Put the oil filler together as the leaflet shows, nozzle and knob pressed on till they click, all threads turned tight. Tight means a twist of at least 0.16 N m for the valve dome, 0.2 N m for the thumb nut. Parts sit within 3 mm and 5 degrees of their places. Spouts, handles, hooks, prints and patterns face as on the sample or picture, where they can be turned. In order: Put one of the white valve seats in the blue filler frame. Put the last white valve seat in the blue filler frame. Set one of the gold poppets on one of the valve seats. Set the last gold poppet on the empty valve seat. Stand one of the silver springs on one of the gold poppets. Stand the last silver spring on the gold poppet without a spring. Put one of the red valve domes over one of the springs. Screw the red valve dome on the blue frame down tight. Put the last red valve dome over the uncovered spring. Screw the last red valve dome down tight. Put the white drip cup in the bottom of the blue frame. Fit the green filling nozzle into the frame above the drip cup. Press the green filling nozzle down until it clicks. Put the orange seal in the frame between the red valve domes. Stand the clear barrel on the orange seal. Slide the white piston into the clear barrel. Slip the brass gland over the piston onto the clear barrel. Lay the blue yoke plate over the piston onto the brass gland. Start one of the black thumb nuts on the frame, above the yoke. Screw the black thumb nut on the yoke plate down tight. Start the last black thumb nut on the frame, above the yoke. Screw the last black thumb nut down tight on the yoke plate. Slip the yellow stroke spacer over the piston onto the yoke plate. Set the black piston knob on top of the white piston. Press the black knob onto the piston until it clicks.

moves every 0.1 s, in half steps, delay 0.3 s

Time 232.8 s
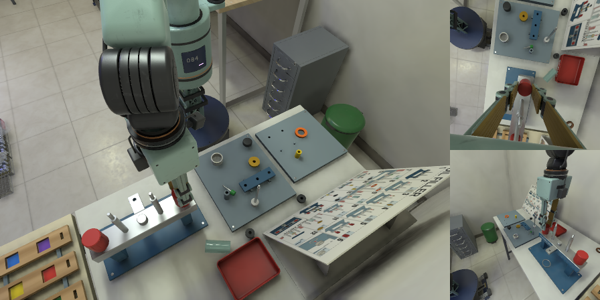C556 R473644317500600500540500408039e463504421

R500500500500580500500
R500500500500580500500
R500500500500580500500
R500500500500580500500
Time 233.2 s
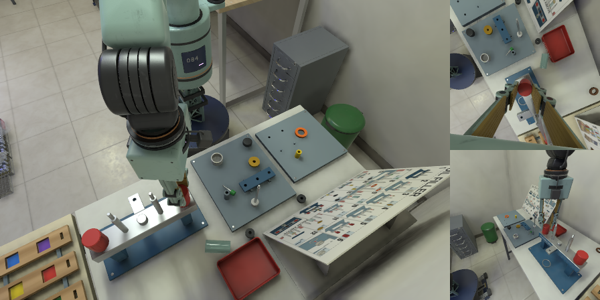C556 R473644317500600500486500401039e463504421

R500500500500580500500
R500500500500580500500
R500500502500580500500
R500500502500580500500
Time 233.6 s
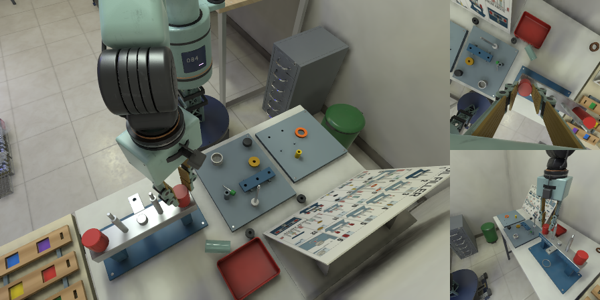C556 R473644317500600500431500428039e463504421

R500500502500582500500
R500500500500580500500
R502500500500580500500
R502500502500580500500
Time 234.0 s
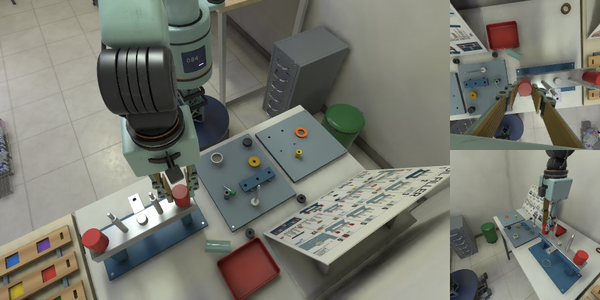C556 R473644317500600500402500481039e463503421

R502500502500580500500
R500500500502580500500
R502500500502580500500
R502500500500582500500
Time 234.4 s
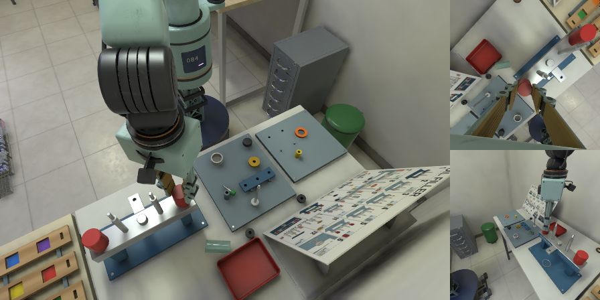C556 R473644317500600499409500542039e463503421

R502500500500580500500
R502500500500580500500
R502500500500580500500
R502500500500580500500
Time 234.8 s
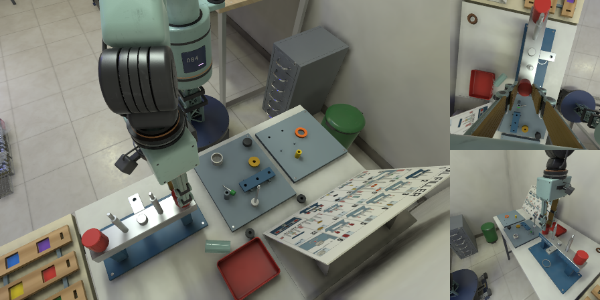C556 R473644317500600500458500591039e463503421

R502500500500580500500
R502500500500580498500
R502500500500580498500
R502500500500580500500
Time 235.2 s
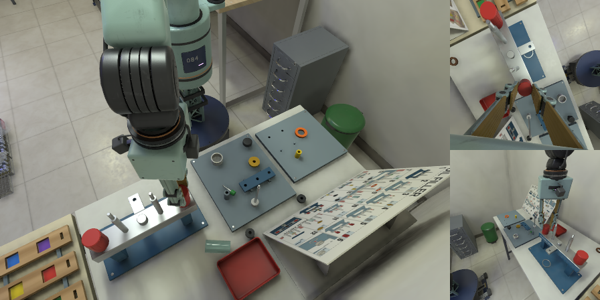C556 R473644317500600500511500599039e463503421

R502500500500580500500
R502500500500580498500
R502500500500580500500
R502500500500562500500
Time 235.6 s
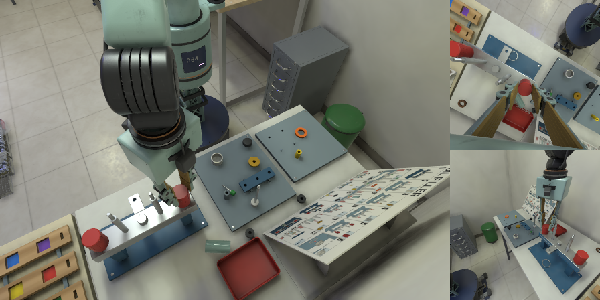C556 R473644318499600500567500574039e463503421

R500500500500530498500
hold
hold
R502500500500498500510
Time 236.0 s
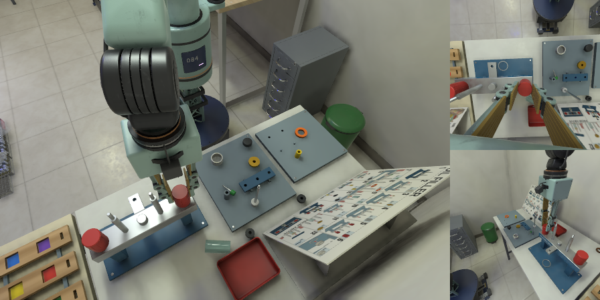C556 R473644318500600500595500532039e463503421

R502500500500498500507
hold
hold
R500498500500496498500
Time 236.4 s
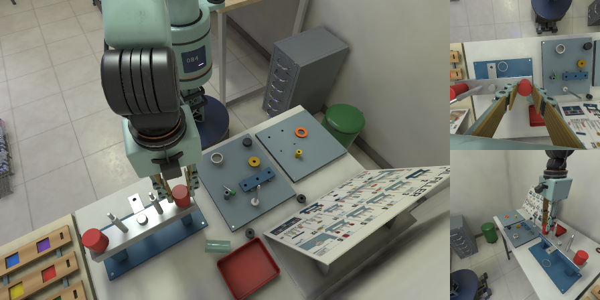C556 R473644318499600500595501532046e463504421

R500498500500468498500
R498500500500436500500
R500502500500424500500
R500500500500422500500
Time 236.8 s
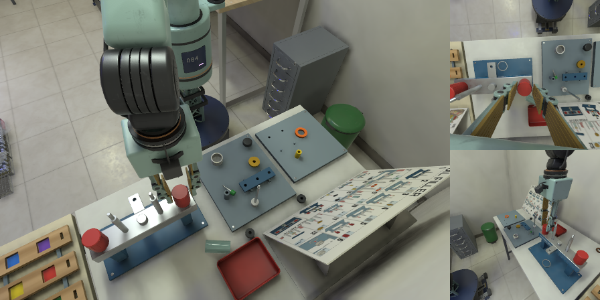C556 R473644318500600500593500536047e463503421

R500500500500422500500
R500500500500422500500
R500500500500422500500
R500500500500422500500
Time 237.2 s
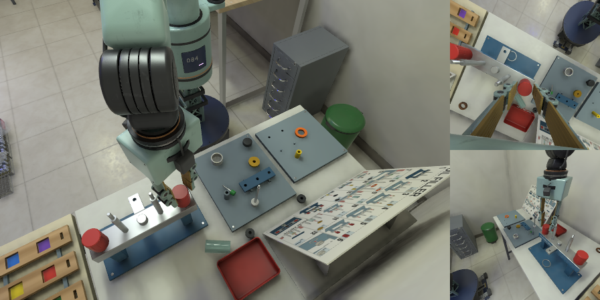C556 R473644318500600500552500586047e463503421

R500500500500424500500
R500500500500424500500
R500500500500422500500
R500500500500422500500
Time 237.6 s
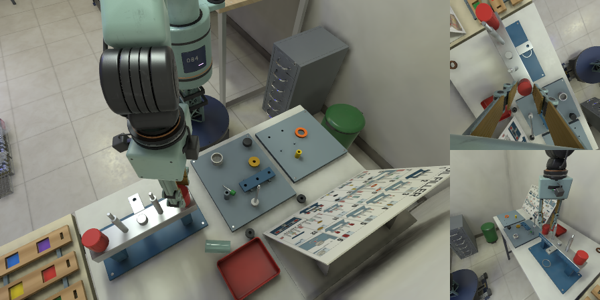C556 R473644318500600500501500600047e463503421

R500500500500422500500
R500500500500422500500
R500500500500424500500
R500500500500424500500
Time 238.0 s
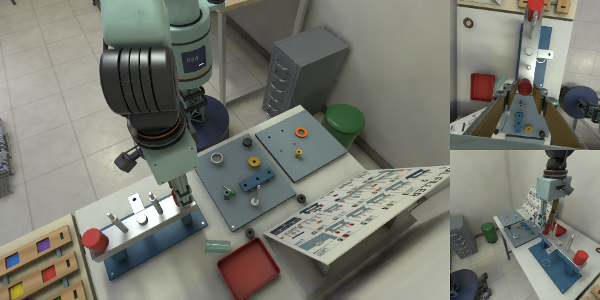C556 R473644318500600500445500583047e463503421

R500500500500422500500
R500500500500422500500
R500500500500422500500
R500500500500422500500
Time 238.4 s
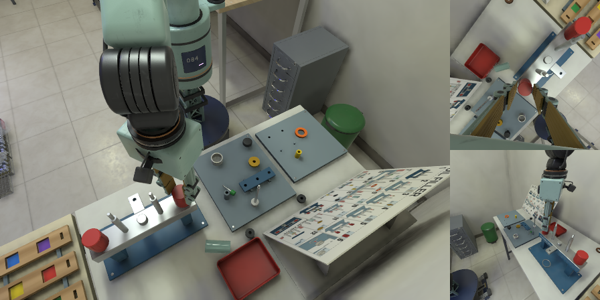C556 R473644318500600500405500530047e463503421

R500500500500424500500
R500500500500424500500
R500500500500422500500
R500500500500422500500
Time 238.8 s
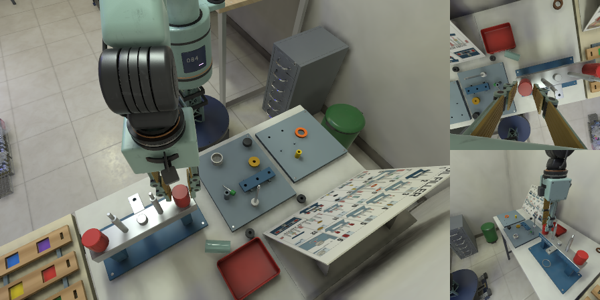C556 R473644318500600500404500471047e463503421

R500500500500422500500
R500500500500422500500
R500500500500424500500
R500500500500424500500
